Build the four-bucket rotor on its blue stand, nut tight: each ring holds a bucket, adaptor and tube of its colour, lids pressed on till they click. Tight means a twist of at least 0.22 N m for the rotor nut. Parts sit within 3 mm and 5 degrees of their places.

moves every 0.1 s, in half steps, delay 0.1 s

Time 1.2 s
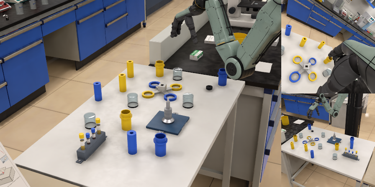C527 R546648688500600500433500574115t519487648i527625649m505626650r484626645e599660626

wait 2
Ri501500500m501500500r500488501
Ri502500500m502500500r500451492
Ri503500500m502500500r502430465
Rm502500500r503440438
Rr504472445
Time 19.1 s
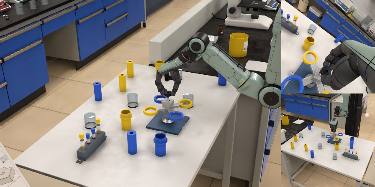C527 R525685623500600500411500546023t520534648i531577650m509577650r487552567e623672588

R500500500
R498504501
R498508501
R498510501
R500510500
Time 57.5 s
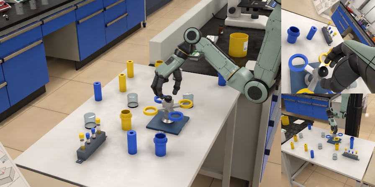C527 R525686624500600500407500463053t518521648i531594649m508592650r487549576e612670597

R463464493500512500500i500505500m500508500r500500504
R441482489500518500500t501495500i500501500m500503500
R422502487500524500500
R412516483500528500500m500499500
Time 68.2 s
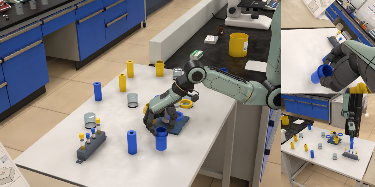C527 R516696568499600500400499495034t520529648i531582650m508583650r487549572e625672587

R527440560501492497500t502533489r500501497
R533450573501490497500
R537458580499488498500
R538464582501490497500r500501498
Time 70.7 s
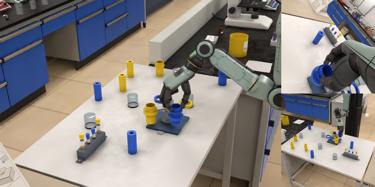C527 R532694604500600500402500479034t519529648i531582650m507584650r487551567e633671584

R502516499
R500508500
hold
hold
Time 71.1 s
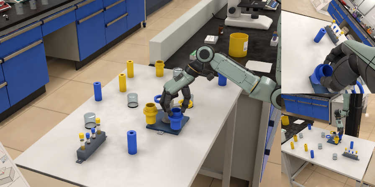C527 R532697604500600500402500479034t519529648i531582650m507583650r487551567e634671583

Rt501525493i498487497m500486495
R500500500t500509498i499496499m500495498
Rt500499500i500501500m500501500
hold
Ri500501500
R501496502t500500499m500501500
R501492502t500498500i500503500m500503500
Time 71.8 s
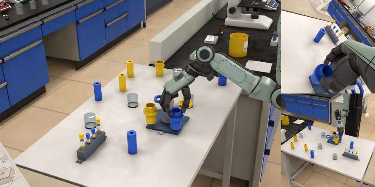C527 R532697604500600500402500479039t519527648i531584650m507586650r487551567e634671583

R500484500t500493500i500507500m500507500r500499504
R501468502t500490501i499512500m500509500r500497507
R504452509499502498500t500490501i499511500m501510500r500497508
R514450524499508498500t500493500r500499507
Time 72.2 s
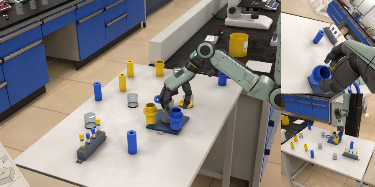C527 R533690605500600500402500479059t519517649i531596650m508595650r487548574e632672584

R525460543500516500500i500503500r500500505
R538474564500522500500r500500504
R549490578499528498500
R554500587500530500500
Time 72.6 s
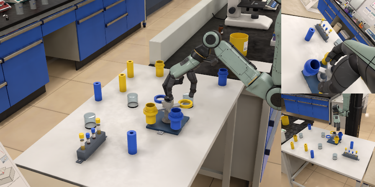C527 R539684616499600500400499492065t519514648i531598650m508598650r487548579e631672584

R555506589502530499500
R555508589501532497500
R554508592501532497500
R554508592504532498500
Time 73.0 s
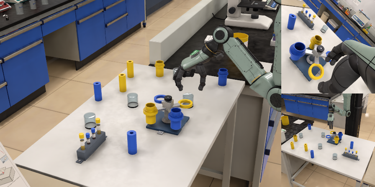C527 R551685635499600499401499516065t519514648i531598650m508599650r487548579e632671581

R554508592504532498500
R555508591501532497500
R555508591501532497500
R553508590503532496500
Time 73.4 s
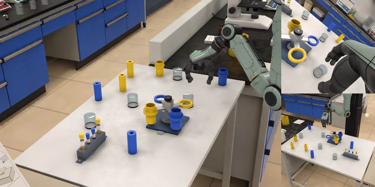C527 R565687658499600499409500542065t519514648i531598650m508599650r487548579e628672583

R554508592504532498500
R555508591502532499500
R555506591502532499500
R554506592501532497500
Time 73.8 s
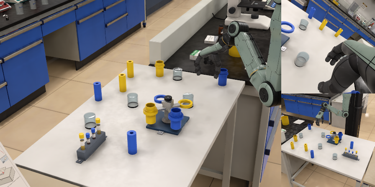C527 R575688676499600499420500561065t519514648i531598650m508599650r487548579e626672588

R554508592501534497500
R554508592502534499500
R555508589504532498500
R553506590504532498500
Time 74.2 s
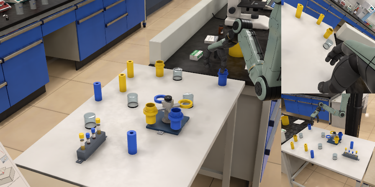C527 R589690698499600499440500580065t519514648i531598650m508599650r487548579e624671601

R552508588502532499500
R547514579501528497500
R539520566501522497500
R525526543502514499500
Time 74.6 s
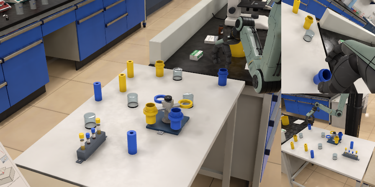C527 R598692714500600499457501590065t519514648i531598650m508599650r487548579e624669610

R513530523504508498500
R504520507504504498500
hold
hold
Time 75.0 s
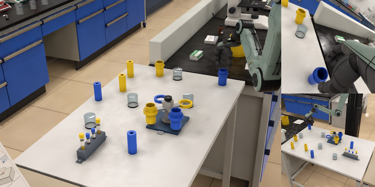C527 R601697718500600500462500592065t519514648i531598650m508599650r487548579e624668612

R500502500
hold
hold
R500518500t500504500i500496500m500496500
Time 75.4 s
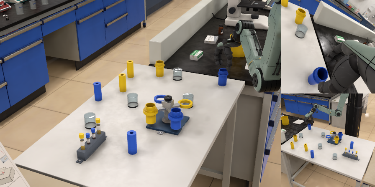C527 R601697718500600500462500592065t519514648i531598650m508599650r487548579e624669612

R500536500t500508500i500493500m500493500
R500534500t500511500i500490500m500490500
R500524500t500511500i500489500m500489500
R500512500t500510500i500489500m500489500
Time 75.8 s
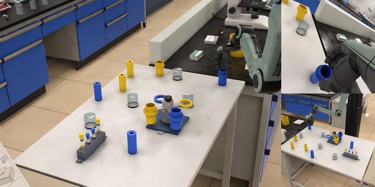C527 R601703719500600500462500592048t519523648i531590650m508590650r487548579e624669610

R499506498t500509500i500489500m500489500
Rt500497500i500499500m500498500
Rt501511498i499495499m500495498r500500499
Rt503525493i498490496m499490495r500500497
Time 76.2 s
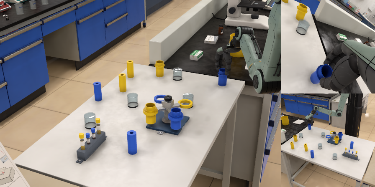C527 R601704718500600500462500592038t519525649i531583650m508583651r487548579e624669609

Rt504536488i498484495m499485493r500500496
R500498500t504534489m499485494
R496476497t503534489i498482495m499483494r500500497
R492452493500498500500r500500497
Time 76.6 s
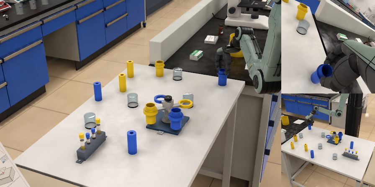C527 R601704718500600500462500592034t520529648i531583650m508582649r487548576e624669609

R476442478500494500500m500483494r500500497
R457446463500490500500r500501497
R441460447498486501500r500501497
R428470435498482501500
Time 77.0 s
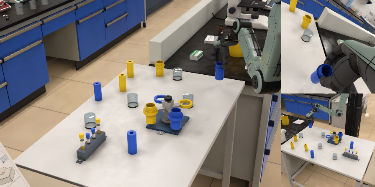C527 R594692712500600501457499590034t519529648i531582650m508582650r487549572e623669609

R422478431498480501500r500501497
R421482429498480501500
R420482428500480500500
R420482428500482500500r500502499
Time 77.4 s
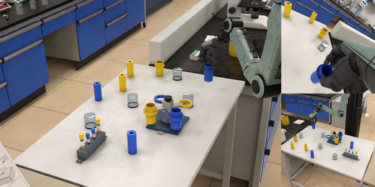C527 R577688697500600501444500583034t519529648i531582650m508582650r487550568e622670603

R420482428498482501500
R421482429498480501500
R421484429498480501500
R420484428496480502500
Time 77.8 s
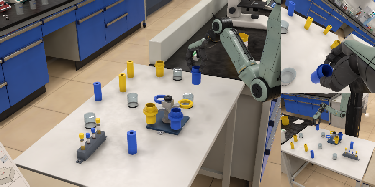C527 R559684681501600501433500574034t519529648i531582650m508582650r487552568e620671598

R420482428496480502500
R418482428499480503500
R418482428499480503500
R421482429498480501500
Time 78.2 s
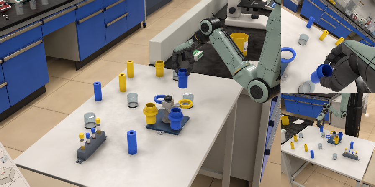C527 R540680663500600500422500562034t519529648i531582650m508582650r487552568e616671597

R421482429498480501500
R422484431498482501500
R429490437499484503500
R441500447499486503500
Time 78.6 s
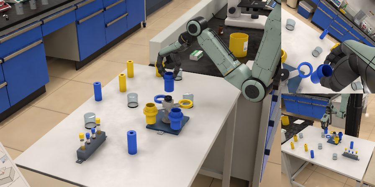C527 R523677648501600500414500551034t519529648i531582650m508582650r487552568e610670598

R461514466498490501500
R479522484498494501500
R492518493
hold
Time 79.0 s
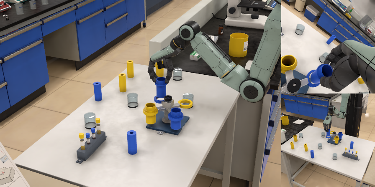C527 R518680642501600500411501546034t519529648i531582650m508582650r487552568e609670597

R500500500
hold
hold
R497500504
R496502506
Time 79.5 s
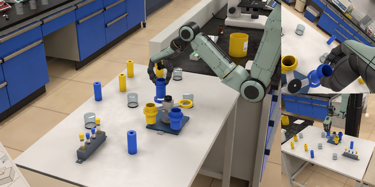C527 R517680642500600500411500546034t519529648i531582650m508582650r487552568e609670597

R498504505
R501504502
R500510500
R500516500
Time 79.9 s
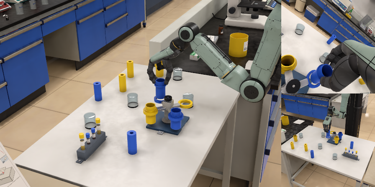C527 R517682643500600500411500546034t519529648i531582650m508582650r487552568e609670597

R502526499
R502538499
R498542501
R499538498501500502500
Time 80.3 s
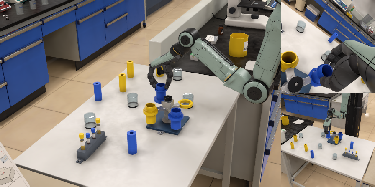C527 R517689643501600499411501546034t519528648i531582650m508582650r487552568e612670595

R501538497
R502536499
R500526500
R500516500
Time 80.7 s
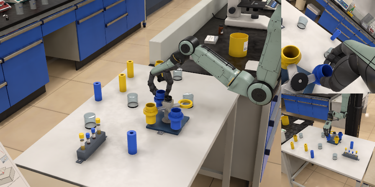C527 R517696643500600500411500546034t519528648i531582650m508582650r487552568e615671593

R500508500
hold
hold
Rt501518496i499491498m500492498
R500500500t500501500i500500501m500499500
